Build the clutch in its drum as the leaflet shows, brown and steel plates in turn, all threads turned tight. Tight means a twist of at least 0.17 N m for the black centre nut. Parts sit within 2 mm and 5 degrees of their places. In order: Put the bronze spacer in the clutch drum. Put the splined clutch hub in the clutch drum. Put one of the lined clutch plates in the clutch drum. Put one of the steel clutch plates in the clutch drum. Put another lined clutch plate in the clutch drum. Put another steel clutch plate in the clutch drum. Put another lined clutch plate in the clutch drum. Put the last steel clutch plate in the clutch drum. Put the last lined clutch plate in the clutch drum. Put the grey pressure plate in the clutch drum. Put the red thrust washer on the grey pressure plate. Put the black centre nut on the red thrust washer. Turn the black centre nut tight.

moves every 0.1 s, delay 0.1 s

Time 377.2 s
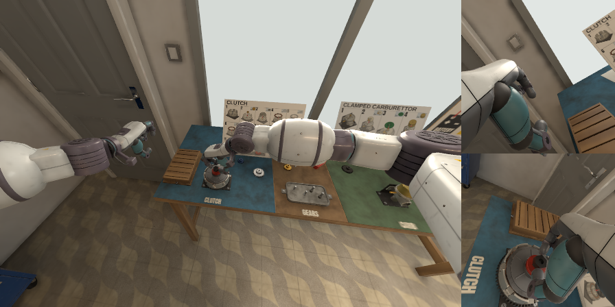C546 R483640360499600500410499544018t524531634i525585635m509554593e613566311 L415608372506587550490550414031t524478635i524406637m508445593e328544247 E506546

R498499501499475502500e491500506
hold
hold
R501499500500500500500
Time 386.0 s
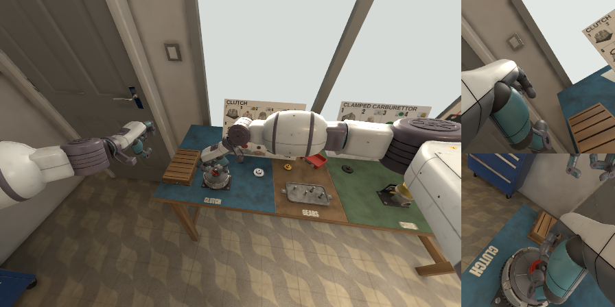C546 R481640356500600500401500511019t524530634i525586635m509554593e610561314 L415608372506587549490550414031t524478635i524406637m508445593e328544246 E506546

R511502533e495504502
R492502533i500497500e481503510
R477503515i500494499e477502512
R477500485i500498500e488498507
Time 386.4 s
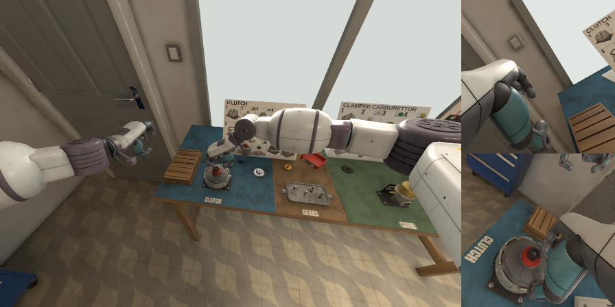C546 R486640365500600500401500511019t524531633i525587635m509554593e610562314 L415608372506587550490550414031t524478635i524406637m508445593e328544247 E506546

R489498466e505495499
R510499468i500501500e519496490
R522500483t505504498e523498487
R522500514e512499493
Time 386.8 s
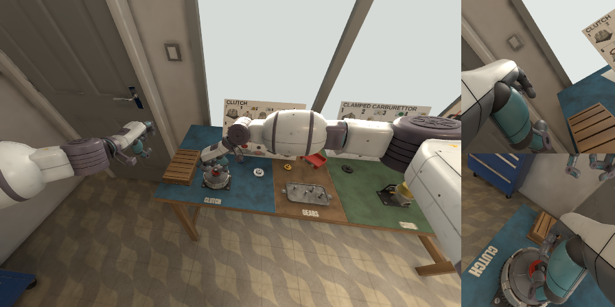C546 R481640356500600500401500511019t523530634i525585635m509554593e609561314 L415608372506587549490550414031t524478635i524406637m508445593e328544247 E506546

R510502533t500501500
R491501534
R478502515i500495499
R477500485t500499500e488497507
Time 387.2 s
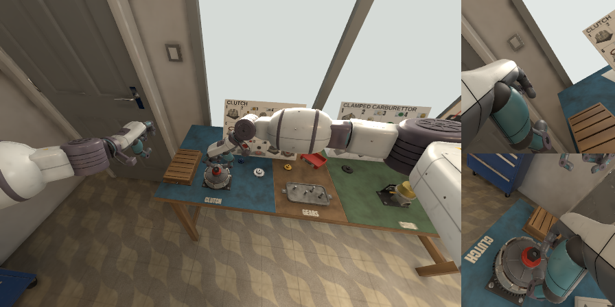C546 R486640365500600500401500511018t524532633i525587635m509554593e610562314 L415608372506587550490550414031t524478635i524406637m508445593e328544247 E506546

R490498466e505492499
R510498468e519494491
R522500483t505503498e523499487
R521500515e512500493
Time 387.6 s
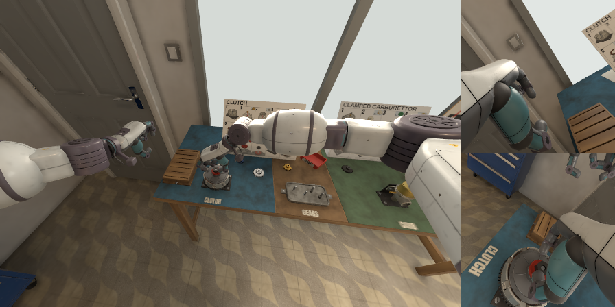C546 R481640356500600500401500511019t523530634i525585635m509554593e609560314 L415608372506587549490550414031t524478635i524406637m508445593e328544247 E506546

R511500533t500501500i500501500e497503501
R498502526i500497499e489503506
R490502505e490500505
R490501494
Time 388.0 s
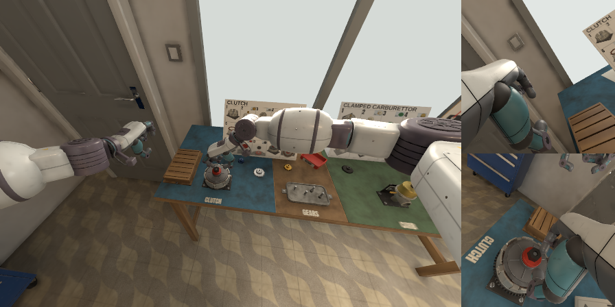C546 R487640364500600500401500511018t524531633i525586635m509554593e611561314 L415608372506587550490550414031t524478635i524406637m508445593e328544246 E506546

hold
R499500498
hold
hold
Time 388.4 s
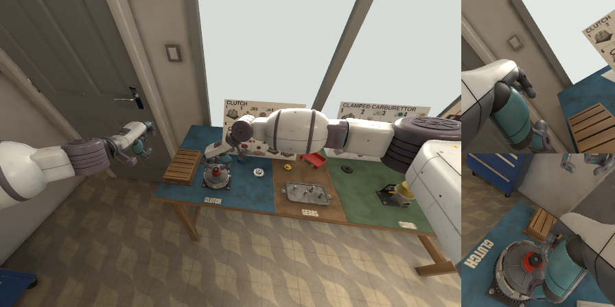C546 R484640362500600500401500511017t524531633i526585635m509554593e609561315 L415608373506587550490550414031t524478635i524406637m508445593e328544247 E506546

hold
hold
R500500500
hold
